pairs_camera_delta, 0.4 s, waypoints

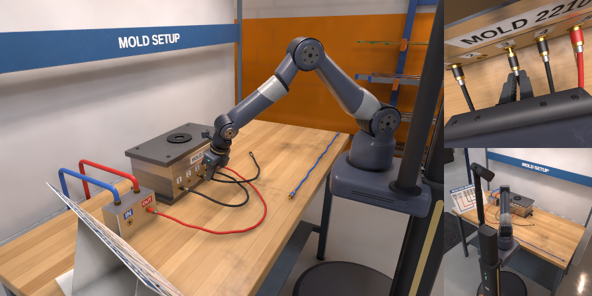R -46 107 1116, -27 79 54, 53 -35 78, 9. Base. Camera 588, -3 -92 -39

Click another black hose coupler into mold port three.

position x=-10 y=-5 z=+5 rotation rx=+0.4 ry=-0.4 rz=+0.8 grip=-9 | base forward=+0 left=+0 turn_left=+0.0
